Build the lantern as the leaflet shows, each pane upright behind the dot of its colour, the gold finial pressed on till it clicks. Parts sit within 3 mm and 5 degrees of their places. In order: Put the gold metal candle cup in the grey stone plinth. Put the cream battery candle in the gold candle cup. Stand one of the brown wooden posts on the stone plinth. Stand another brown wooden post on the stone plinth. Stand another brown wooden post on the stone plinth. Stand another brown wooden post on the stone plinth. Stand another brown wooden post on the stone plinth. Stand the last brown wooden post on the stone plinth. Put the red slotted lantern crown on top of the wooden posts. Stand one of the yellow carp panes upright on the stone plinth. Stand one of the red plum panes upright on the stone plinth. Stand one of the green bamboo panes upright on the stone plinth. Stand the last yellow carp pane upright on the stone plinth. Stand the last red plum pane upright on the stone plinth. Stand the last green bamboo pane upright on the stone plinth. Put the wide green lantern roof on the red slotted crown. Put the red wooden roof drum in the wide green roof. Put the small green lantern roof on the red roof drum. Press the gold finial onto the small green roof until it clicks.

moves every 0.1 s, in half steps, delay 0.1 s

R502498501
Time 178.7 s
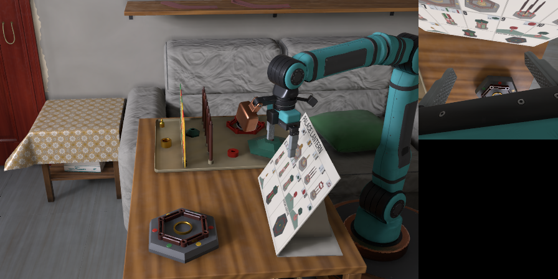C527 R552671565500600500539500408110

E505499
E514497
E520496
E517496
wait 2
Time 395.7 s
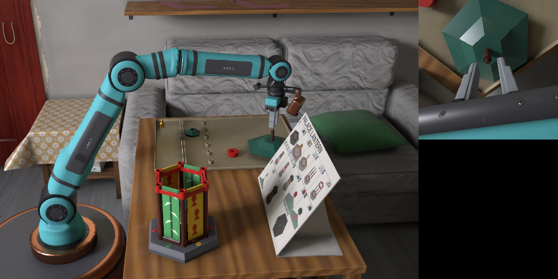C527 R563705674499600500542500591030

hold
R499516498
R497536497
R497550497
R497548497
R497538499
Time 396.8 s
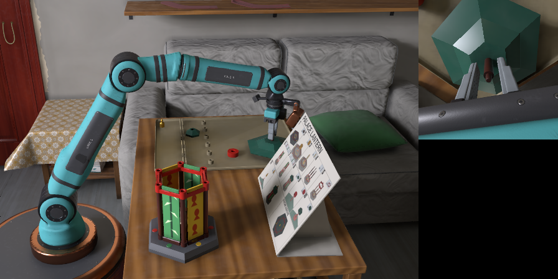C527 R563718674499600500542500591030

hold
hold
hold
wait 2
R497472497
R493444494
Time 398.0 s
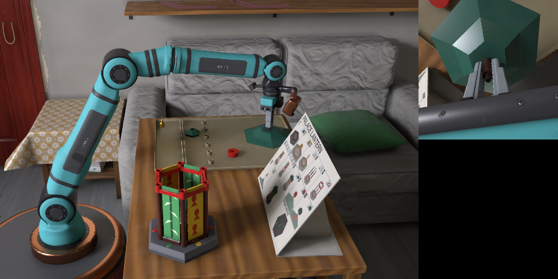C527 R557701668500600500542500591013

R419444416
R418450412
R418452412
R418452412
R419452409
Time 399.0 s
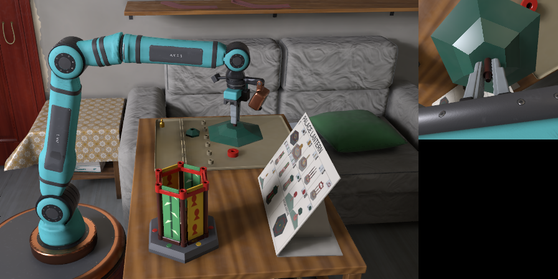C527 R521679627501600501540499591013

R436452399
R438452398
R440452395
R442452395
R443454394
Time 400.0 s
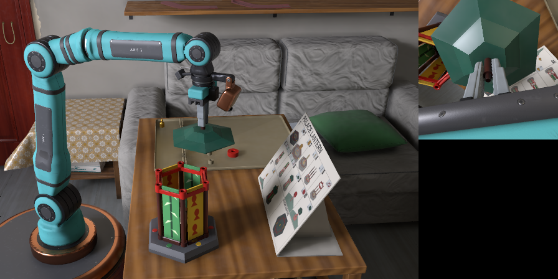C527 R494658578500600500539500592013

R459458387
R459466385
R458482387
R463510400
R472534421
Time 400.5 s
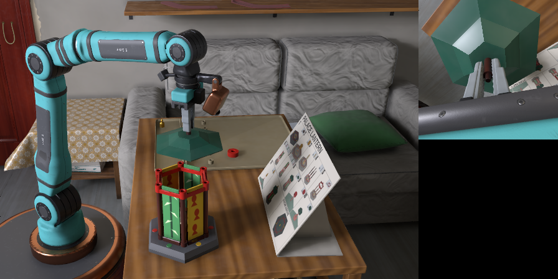C527 R484651552500600501538499593013

R484550450
R491552473
R495542489
R497524497
R498508501
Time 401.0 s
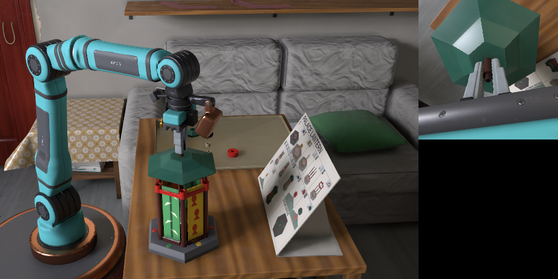C527 R480661540500600501538499593013

hold
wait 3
R500496504
R500496506
R499496507
R498496505
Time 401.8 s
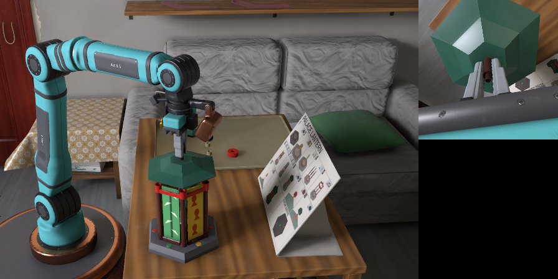C527 R480663540500600500538500593013

hold
R499496503
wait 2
R499506503
R499520503
R499530503
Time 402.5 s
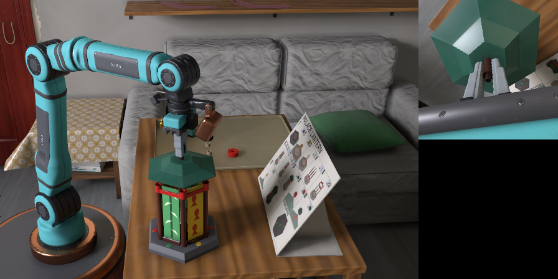C527 R480663540500600500538500593013

R498530501
R496520502
hold
hold
hold
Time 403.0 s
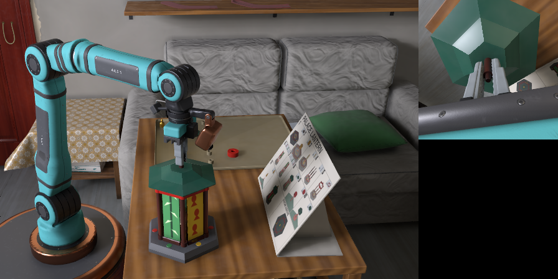C527 R480669540500600500538500593013

hold
R499498503500500500514
hold
hold
hold
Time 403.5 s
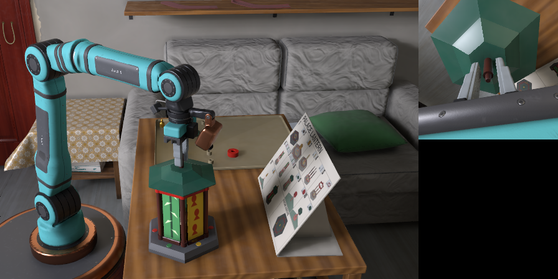C527 R480669540500600500538500593027

R499496503
R499478503
R499456503
R497436503
R498432505
R502436516
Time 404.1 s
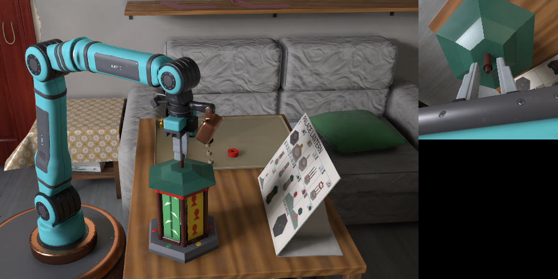C527 R480663540500600500538500593027

R510446530
R520470559
R528498584
R532526604
R533544607
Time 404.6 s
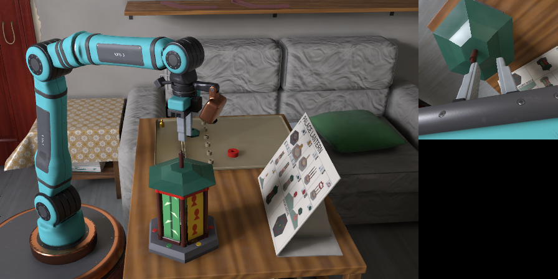C527 R484654550500600500538500593027

R535556607
R535560607502500499532
R535562607
R535560607
R535562607
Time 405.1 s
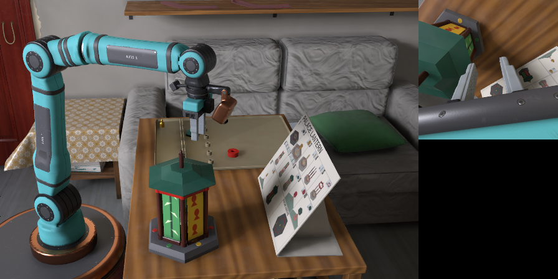C527 R492667574500600500538500593048

R535562607
R534562605
R534562605
R536562604
R537562606
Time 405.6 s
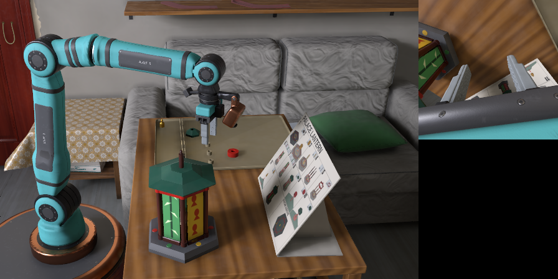C527 R500682599499600500538500593059

R537562606
R534562605
R534562605
R534562605
R536562604
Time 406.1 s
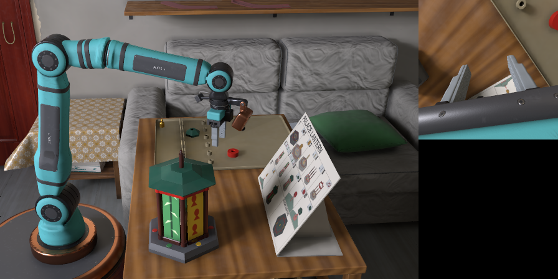C527 R509697623500600500538500593059

R536562604
R536564604
R536564604
R535564600
R532562595
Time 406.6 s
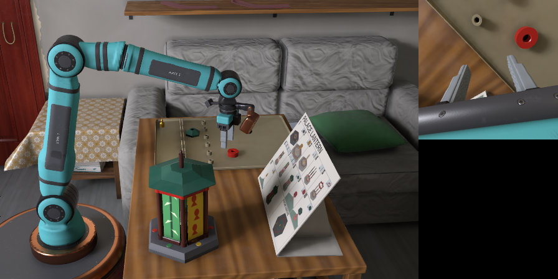C527 R518712648500600500538500593059

R527556577
R520548559
R513534536
R506522519
hold
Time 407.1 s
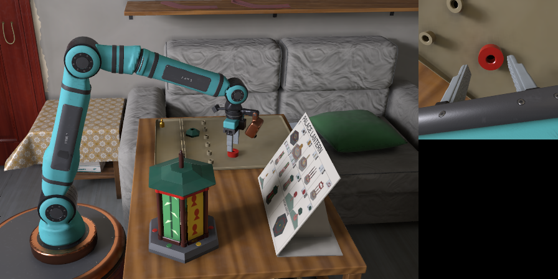C527 R524725665500600500538500593059

R498502501
hold
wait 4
R498498494
hold
hold
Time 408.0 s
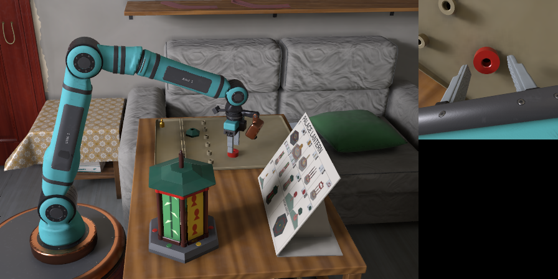C527 R524726666500600500538500593059

hold
R497512497
R497528497
R497532497
R497524499
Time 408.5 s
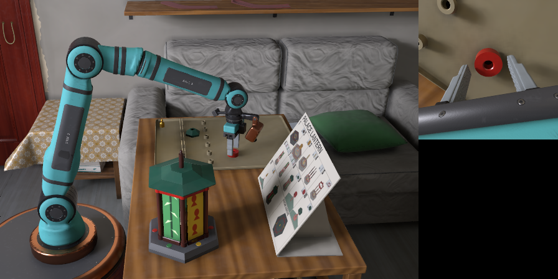C527 R524730665500600500538500593059

R497510499
hold
hold
R499498498499500498460
R499498498500500500460
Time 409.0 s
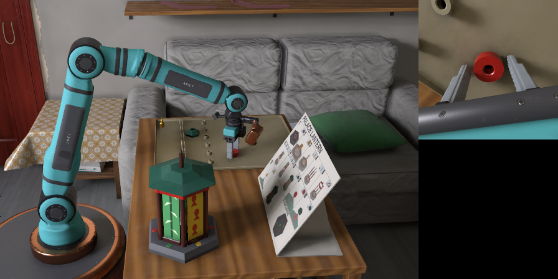C527 R524732665500600500538500593059

R497496499500500500460
R497496499500500500490
R497496499500500500490
R497498499500500500490
hold
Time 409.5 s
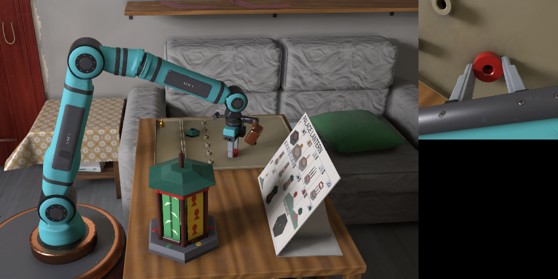C527 R524732665500600500538500593042

hold
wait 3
R498476494
R495454487
R487434462
R476432436
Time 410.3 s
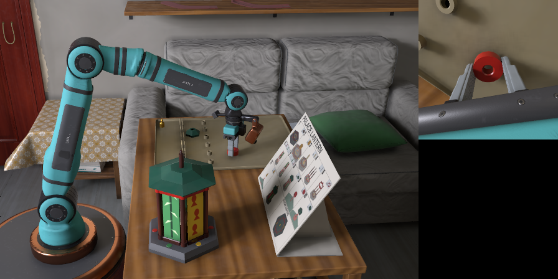C527 R524729664500600500538500593042

R466430412
R464430400
R461430395
R462432392
R460432391
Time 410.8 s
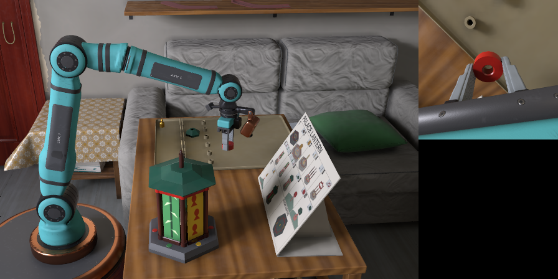C527 R517713645500600501538499592042

R460432391
R460432393
R462432392
R462432392
R462434392
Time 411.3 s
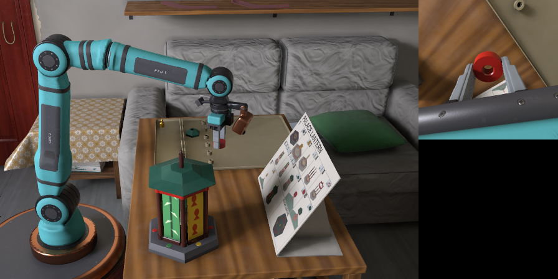C527 R508698620500600501538499593042

R460434393
R460432391
R460432391
R462432392
R462434392
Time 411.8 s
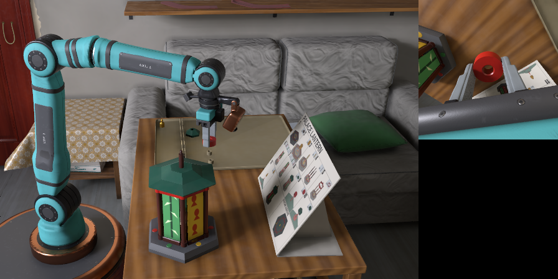C527 R499683595500600501538499593042

R462434392
R460434393
R460434393
R460434393
R462436392
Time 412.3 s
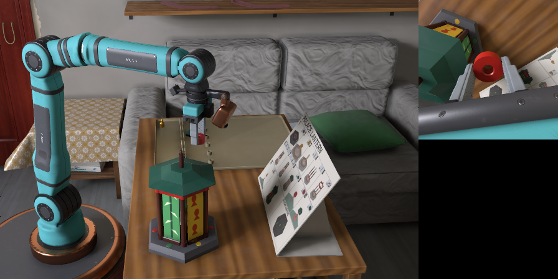C527 R490667570500600501538499593042

R462440392
R462450397
R468470411
R474490431
R485504459
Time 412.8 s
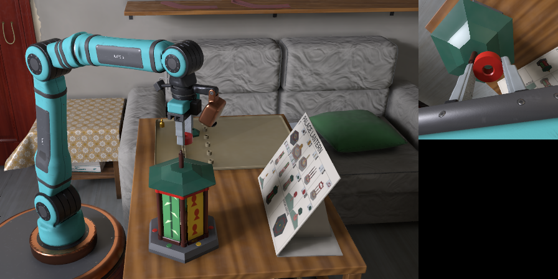C527 R482655546500600501538499593042

R492510481
R497508497
hold
hold
hold
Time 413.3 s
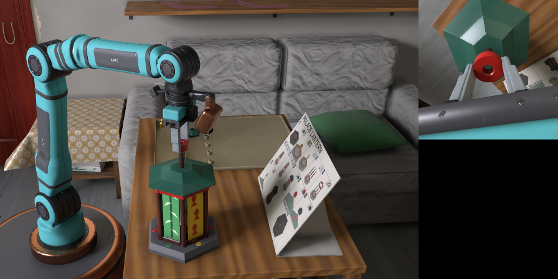C527 R480657540500600500538500593042

hold
hold
R500498506
hold
hold
R497496503
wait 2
R499510503
R500524500
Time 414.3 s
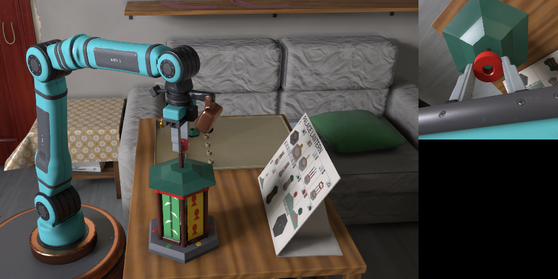C527 R480657540500600500538500593042

R498534501
R499536503
R497540503
R499546503
R499544503
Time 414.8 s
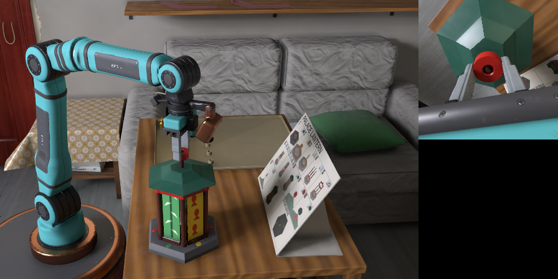C527 R480665540500600500538500593042

R499534503
R497516503
R497506503
hold
hold
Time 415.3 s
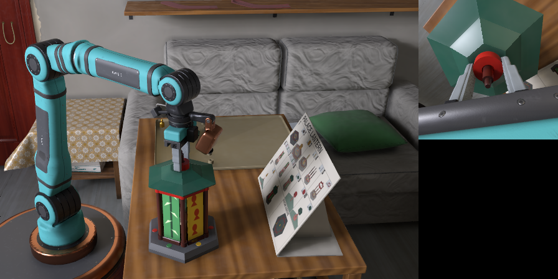C527 R480672540500600500538500593042

R499498503500500500515
hold
hold
hold
R498492501
R498472501
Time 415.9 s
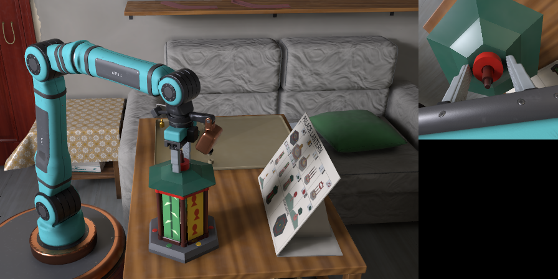C527 R480672540500600500538500593057

R499450503
R497436503
R500432504
R498432512
R500436526
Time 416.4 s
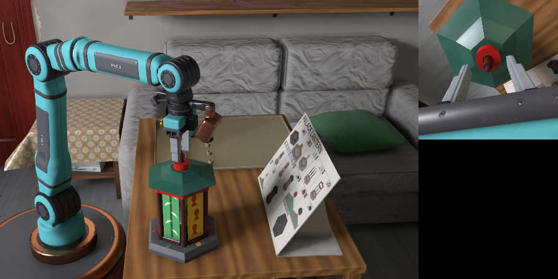C527 R480662540500600500538500593057

R499454555500498500500
R499476582500496500500
R500504606500492500500
R501524616500486500500
R501540620500482500500
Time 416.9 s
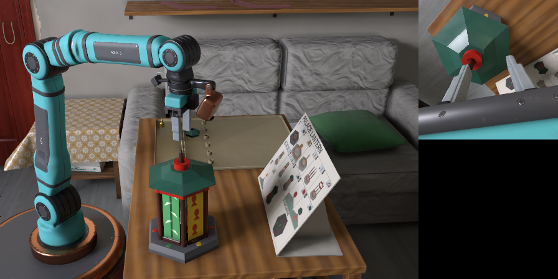C527 R481654554500600500536500593057

R500546621502482499500
R498548620502482499500
R500550618501482498518
R501550619500482498500
R500548619500482500500
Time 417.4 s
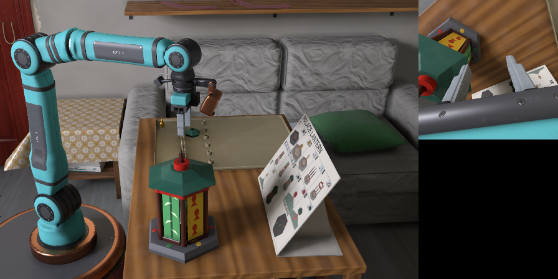C527 R481665581500600500522500598060

R501548620502482500500
R499550618502482500500
R501550617502482500500
R500550619502482500500
R500548618502482498500
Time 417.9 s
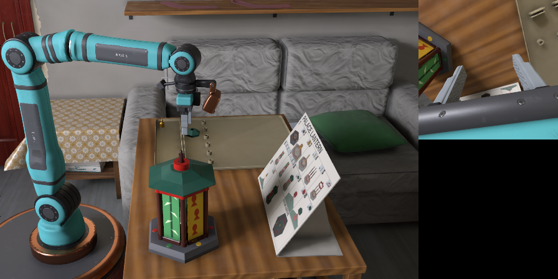C527 R481677609500600499507501600075

R499550618502482498500
R501550618502482500500
R502550618502482500500
R502550618502482500500
R501550618502482498500
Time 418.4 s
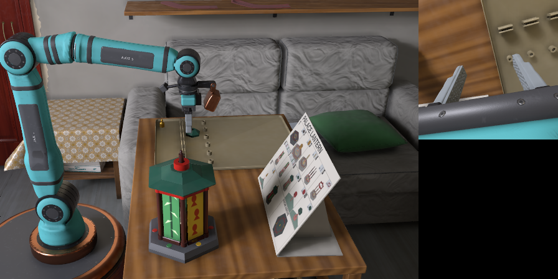C527 R482689637500600499492501600075

R502550619502482500500
R500550617502482500500
R501550618502482500500
R501550618502482498500
R502550617502482498500
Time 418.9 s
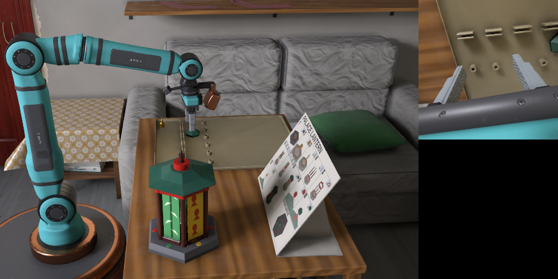C527 R482701664500600499478501597075

R500550618502482499500
R501550617502482501500
R500550616502482501500
R503550611502484501500
R501550603503486499500
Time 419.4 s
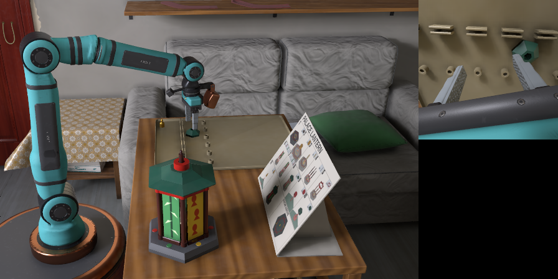C527 R483713692500600499464501593075

R501548585503490499500
R500540564
R501530540
R500518520
R499508506
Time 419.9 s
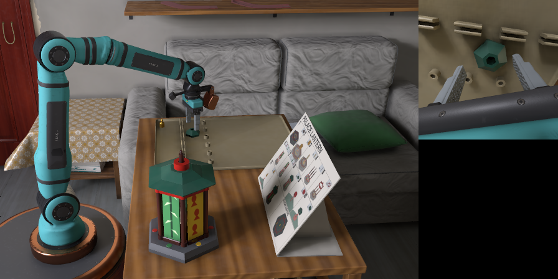C527 R483723710500600500457500590075

hold
hold
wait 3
R498498495
hold
hold
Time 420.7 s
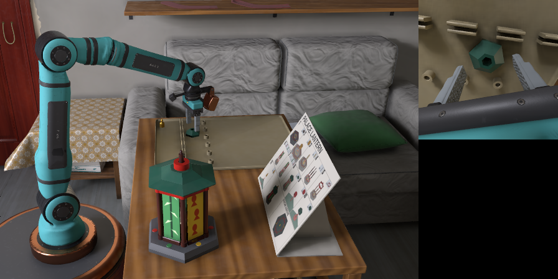C527 R483725711500600500457500590075

hold
R496518498
R496536498
R497542496
R499532497
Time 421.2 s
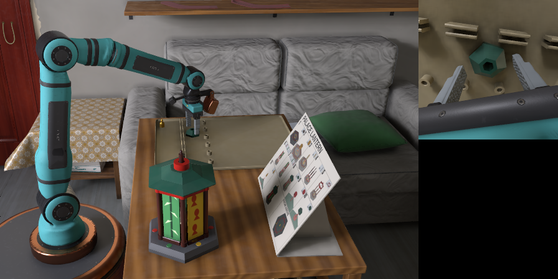C527 R483729711500600500457500590075

R497516496
hold
hold
R498496499500500500460
R498498499500500500460
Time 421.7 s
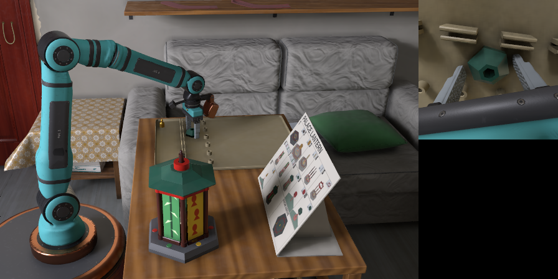C527 R483733710500600500457500590073

R498498499500500500460
R498498499500500500490
R498498499500500500490
R498498499500500500490
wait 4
R498474495
R497448488
R498426462
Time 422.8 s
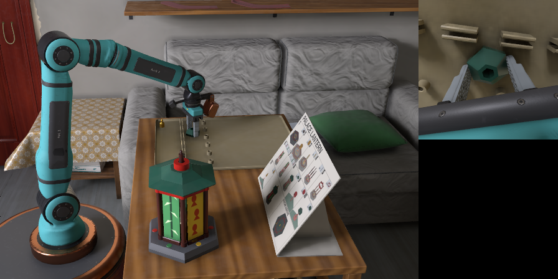C527 R483731710500600500457500590056

R497422432
R497428408
R496432392500498500500
R497440386498496499500
R497444381498496499500
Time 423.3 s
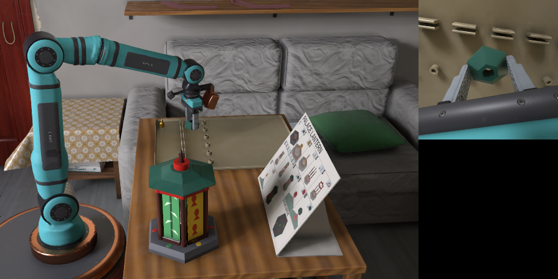C527 R483714692500600501457499590056

R496446380498496499500
R495448379
R496448379498496499500
R496448379497496501500
R497448379497496501500
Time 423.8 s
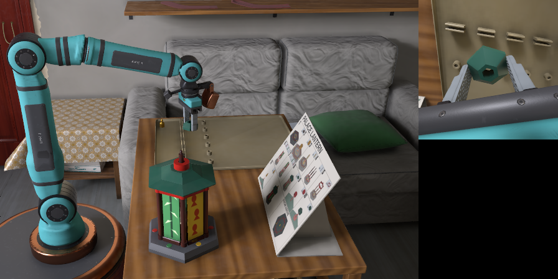C527 R482702664500600501454499589056

R498448379497496501500
R496448380498496499500
R496448380498496499500
R497448380497496501500
R498448380497496501500
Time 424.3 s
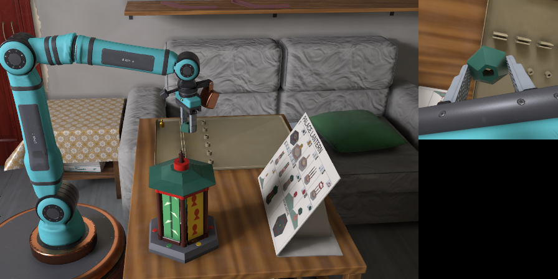C527 R481690636500600501451499587056

R497448379497496501500
R495450380498496499500
R498450381
R498448381499496502500
R497448380499496502500
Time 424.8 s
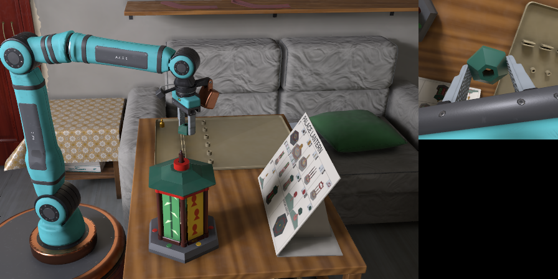C527 R481679609501600501449499586056

R498448380497496501500
R497450379497496501500
R498450379497496501500
R497450380
R497448379497496501500
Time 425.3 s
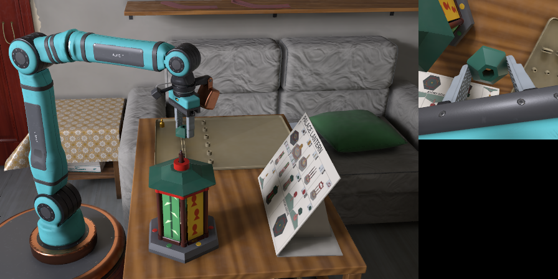C527 R481667581500600501446499584056

R497450379
R498452379499496502500
R498458384500496500500
R498466388
R496484406
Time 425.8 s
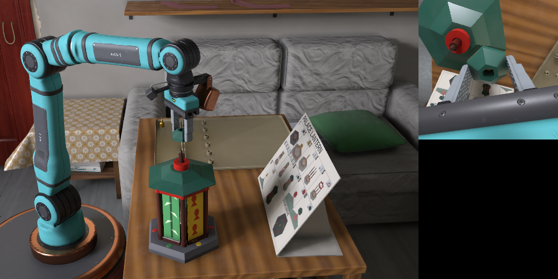C527 R480656553500600501443499582056

R498500428
R500512458
R498512482
R498508496
hold
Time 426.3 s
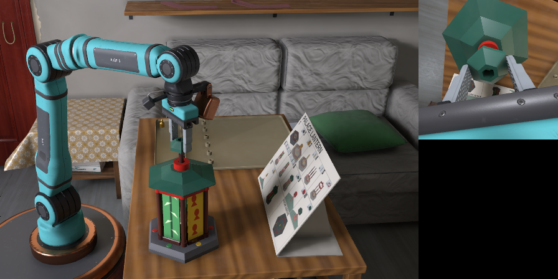C527 R480657540500600501443499582056

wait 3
R499498504
R498498506
R498498506
hold
hold
